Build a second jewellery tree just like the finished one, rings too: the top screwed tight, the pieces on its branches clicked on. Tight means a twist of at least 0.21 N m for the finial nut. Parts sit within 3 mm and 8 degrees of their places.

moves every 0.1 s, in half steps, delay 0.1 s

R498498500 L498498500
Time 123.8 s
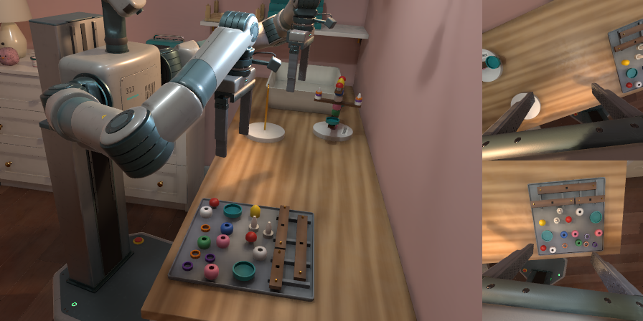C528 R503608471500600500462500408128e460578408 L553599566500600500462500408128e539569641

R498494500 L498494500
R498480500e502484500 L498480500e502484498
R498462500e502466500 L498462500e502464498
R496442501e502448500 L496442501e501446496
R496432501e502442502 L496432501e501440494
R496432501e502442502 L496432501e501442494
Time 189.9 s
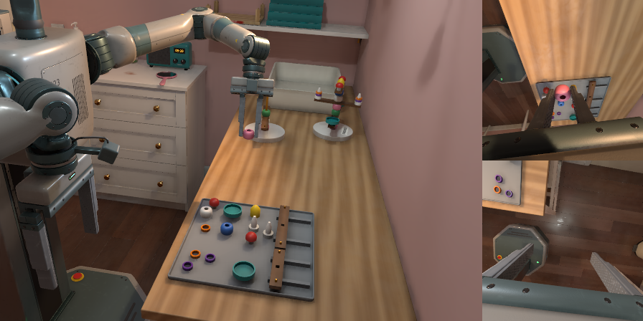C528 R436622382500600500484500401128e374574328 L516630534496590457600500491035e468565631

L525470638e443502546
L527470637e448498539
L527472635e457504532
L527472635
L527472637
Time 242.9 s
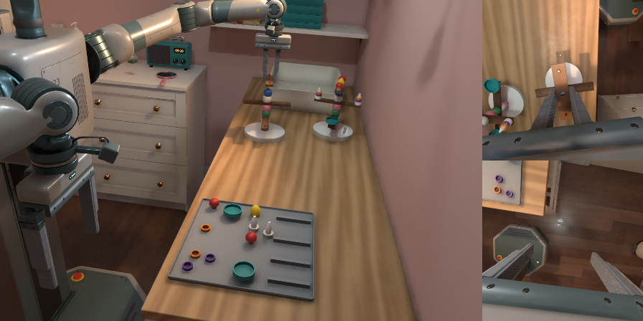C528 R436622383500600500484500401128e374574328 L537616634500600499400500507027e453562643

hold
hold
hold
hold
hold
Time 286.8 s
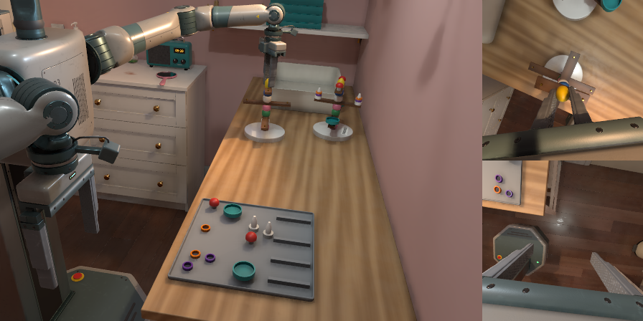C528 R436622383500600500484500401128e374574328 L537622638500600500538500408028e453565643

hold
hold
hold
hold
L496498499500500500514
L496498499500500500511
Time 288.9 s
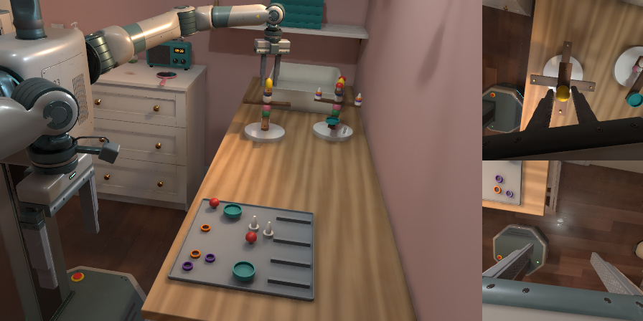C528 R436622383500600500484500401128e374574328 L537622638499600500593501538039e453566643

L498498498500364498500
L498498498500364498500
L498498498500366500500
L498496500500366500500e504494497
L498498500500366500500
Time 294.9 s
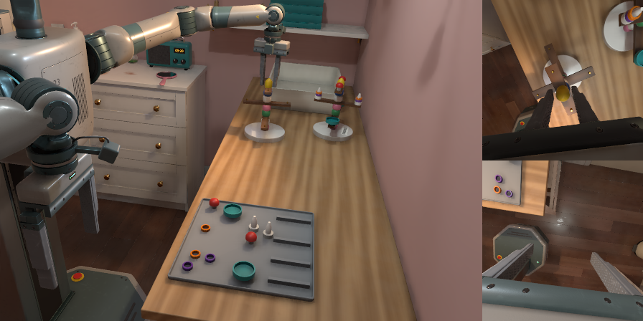C528 R436622383500600500484500401128e374574328 L537622637500600500593500464039e453566644

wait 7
L498496500
L496496503500500500471
hold
hold
hold
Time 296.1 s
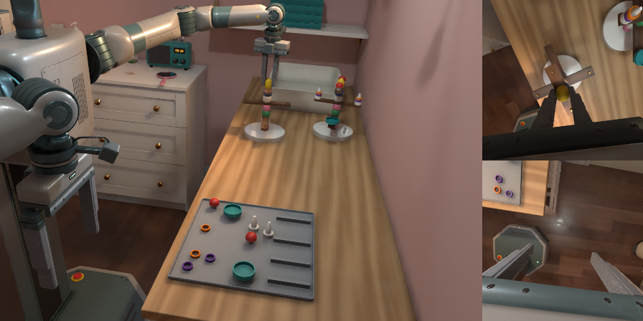C528 R436622383500600500484500401128e374574328 L537622638500600500593500464028e453566643

L496498501500504500500
L496498501500526500500
L496500501500552500500
L496500501500574500500e502496498
L496500501500582500500
L496500501500584500500
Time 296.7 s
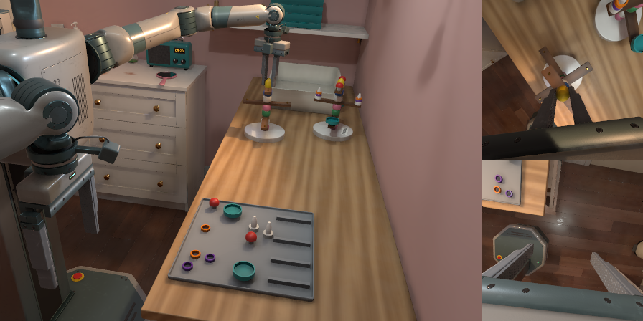C528 R436622383500600500484500401128e374574328 L537622638500600500583500444028e453566644

L496500501500584500500
L496500501500584500500
L496500501500580500500
L496500501500558500500
hold
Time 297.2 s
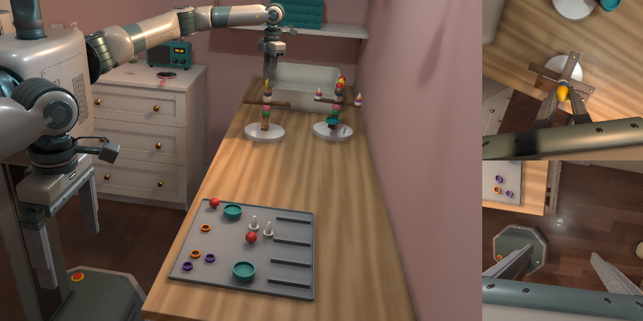C528 R436622383500600500484500401128e374574328 L537622638500600500533500405028e452566644

hold
hold
hold
L498500500500502500514
L498500500500502500511
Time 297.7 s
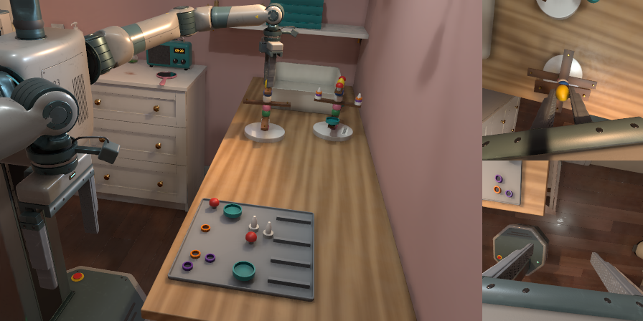C528 R436622383500600500484500401128e374574328 L537622638500600500525500403039e452566644

hold
hold
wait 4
L500496500
L500496500500498500500
L500496498500488500500
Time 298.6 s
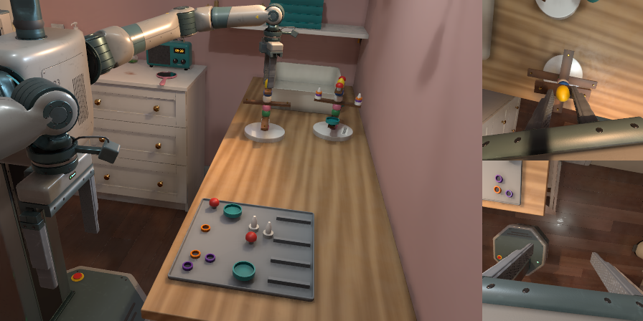C528 R436622383500600500484500401128e374574328 L537622638500600500524500403039e453566644

L498498498500472500500
L498498498500442500500
L498498500500414500500e504494497
L498498500500394500500
L498498498500386500500
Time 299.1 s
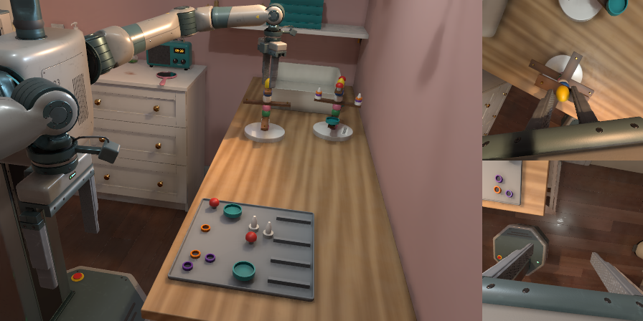C528 R436622383500600500484500401128e374574328 L537622638500600500557500418039e453566644

L498498498500384500500
L498498500500382500500
L498498500500382500500e502496498
L498498500500382500500
L498498498500384500500
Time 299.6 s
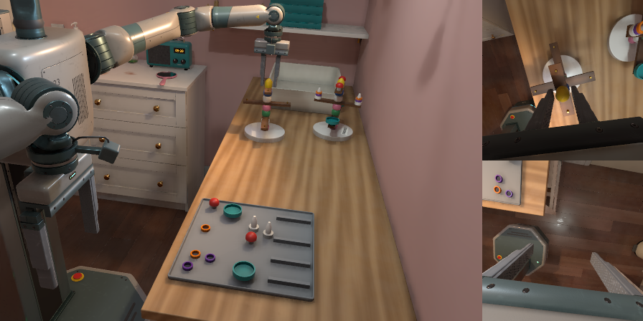C528 R436622383500600500484500401128e374574328 L537623638500600500600500497039e453565643

L498496498500388500500
L498498500500410500500
L498498500500436500500
L498498500500466500500
hold
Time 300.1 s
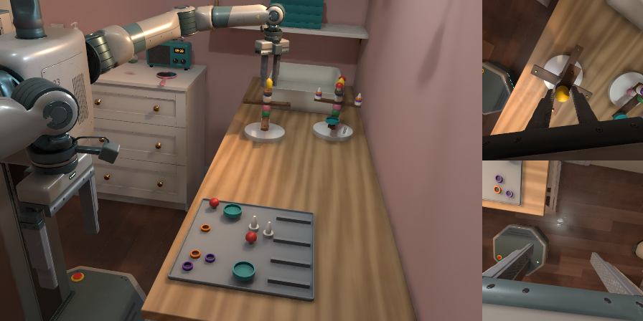C528 R436622383500600500484500401128e374574328 L537623638500600500584501555039e453566643

hold
hold
L498498498500500500461
hold
hold
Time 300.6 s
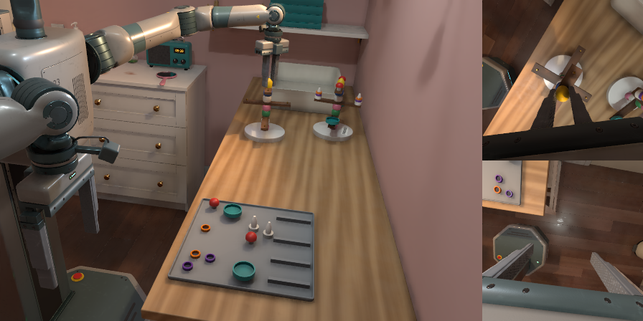C528 R436622383500600500484500401128e374574328 L537622638499600500583501556028e453566643

L498498500
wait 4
L498498500500508498500
L498498500500520498500
L498498500500532498500
L498498500500534500500
L498498498500528500500
L498498498500520500500
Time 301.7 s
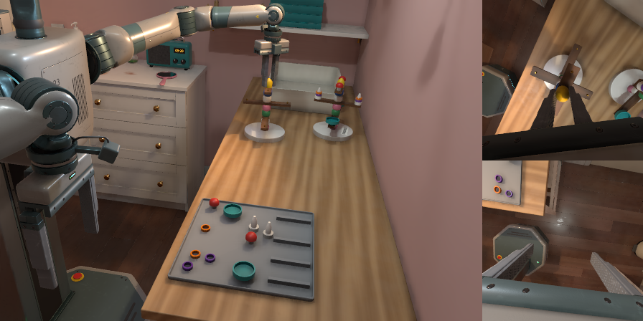C528 R436622383500600500484500401128e374574328 L537622638500600500591500543028e453566644

L498498498500516500500
L498498498500514500500
L498498500500498500500
hold
hold
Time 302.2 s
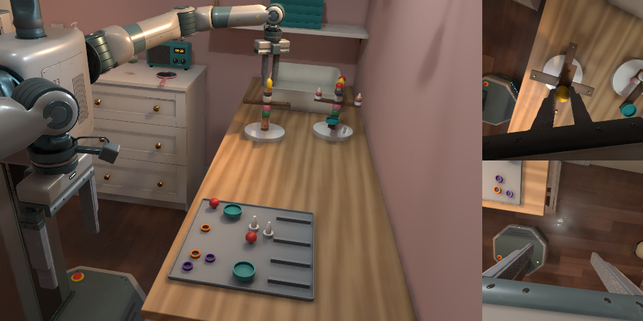C528 R436622383500600500484500401128e374574328 L537622638500600500593500536028e453566644

hold
hold
L498498500500500500516
hold
hold
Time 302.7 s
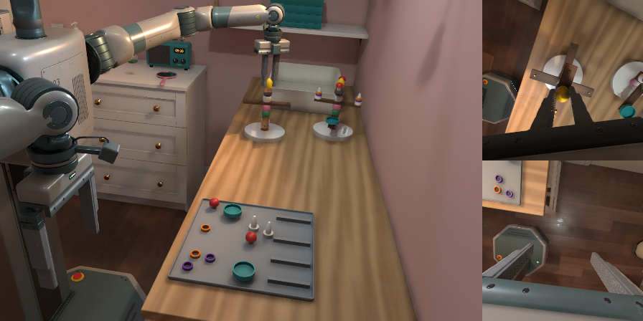C528 R436622383500600500484500401128e374574328 L537623638500600499593500537044e453566644

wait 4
L498498498500496500500
hold
hold
hold
L498498498
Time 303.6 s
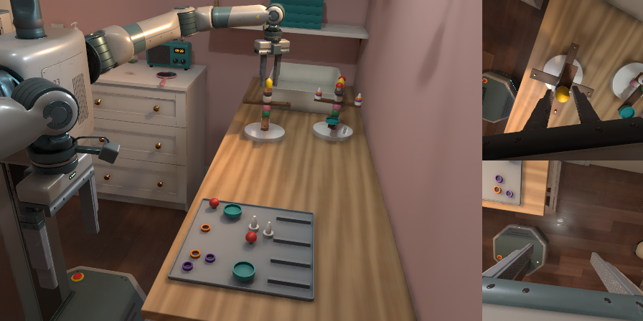C528 R436622383500600500484500401128e374574328 L537623638500600499592501539044e453566643

hold
hold
L498496498500500500460
L498496498500500500460
L498496498500500500467
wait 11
L498496498500504500500
L498496498500512500500
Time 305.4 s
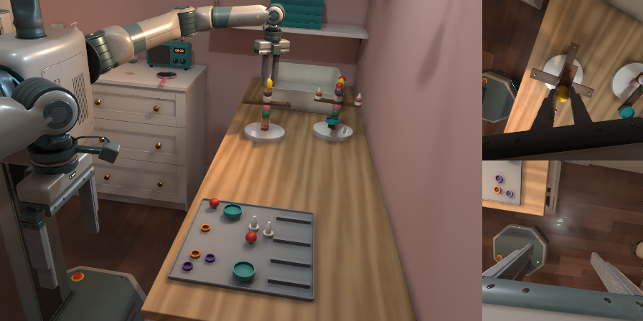C528 R436622383500600500484500401128e374574328 L537623638500600500592500539028e453566643

L498496498500520500500
L498498498500524500500
L498498498500496500500
hold
hold
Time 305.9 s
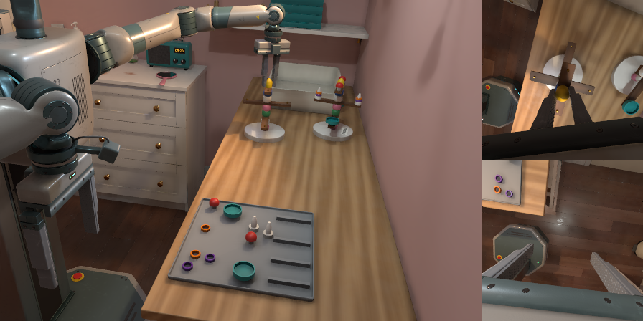C528 R436622383500600500484500401128e374574328 L537623637500600500594500533028e453566643

hold
hold
L498498500500498500515
hold
hold
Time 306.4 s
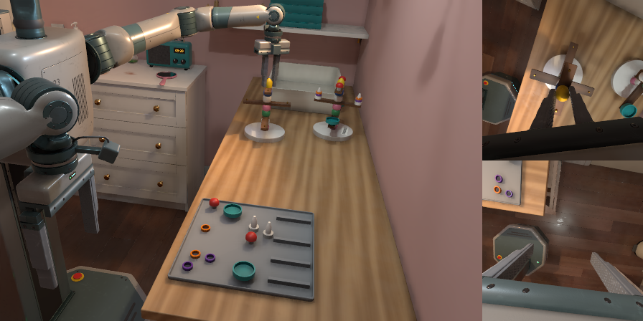C528 R436622383500600500484500401128e374574328 L537623637500600500593500536043e453566643

hold
hold
L498496500500500500460
L498496500500500500460
L498496498500500500460
L498498500500500500490
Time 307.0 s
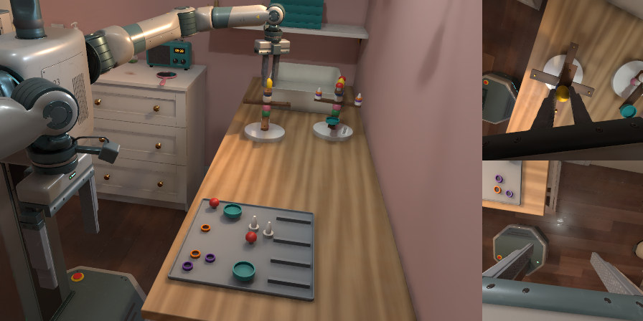C528 R436622383500600500484500401128e374574328 L537623637499600500593501537028e453566643

L498498498500500500490
L498498500500500500490
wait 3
L498498498500504500500
L498498498500514500500
L498498498500526500500
L498498500500532500500
L498498500500530500500
L498498500500522500500
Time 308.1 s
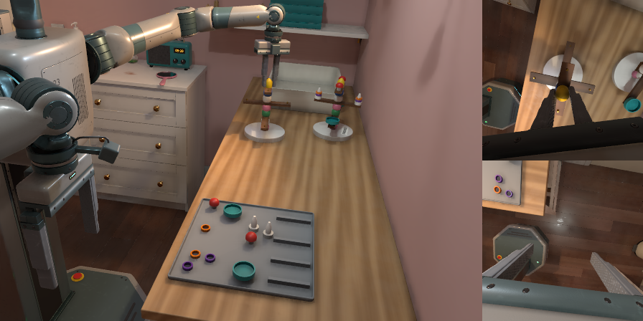C528 R436622383500600500484500401128e374574328 L537623637499600500597501523028e453566643

L498498500500516500500
L498498500500514498500
L498498500500514498500
L498498498500514500500
L498498498500514500500
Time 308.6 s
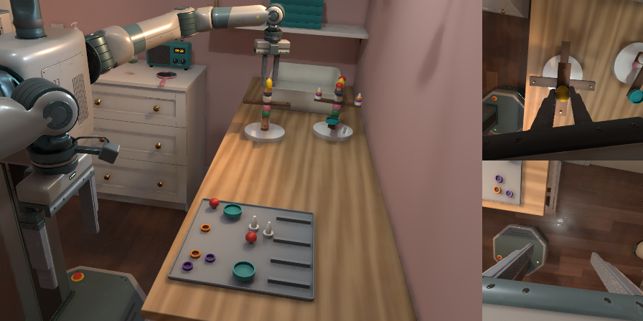C528 R436622383500600500484500401128e374574328 L537623638500600500599500512028e453567644

L498498498500514500500
L498498498500516500500
L498498500500522500500
L498498500500530500500
L498498500500536500500
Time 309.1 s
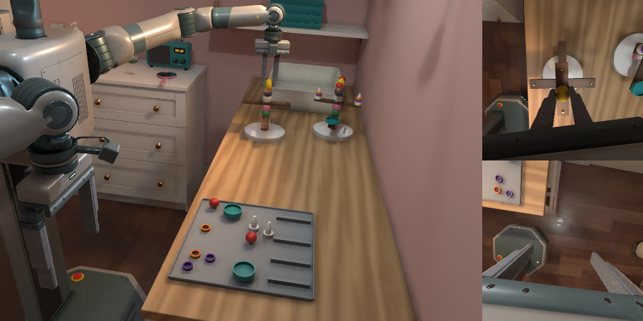C528 R436622383500600500484500401128e374574328 L537623637500600500600500499028e453567643

L498498500500538500500
L498498498500538500500
L498498498500536500500
L498498498500530500500
L498498500500522500500
